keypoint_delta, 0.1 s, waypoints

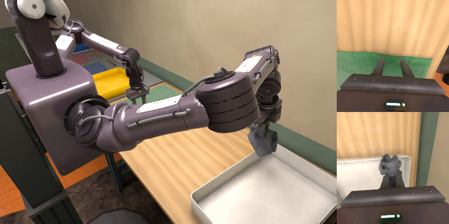R 305 503 584, 16 98 11, 79 -19 58, 13. L -193 621 965, 0 100 0, -80 0 -60, 44. Base. Camera 708, -4 57 82, 100 6 0

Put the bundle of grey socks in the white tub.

R577514444517498512507497503 L500500500505499502497499497 B499500500
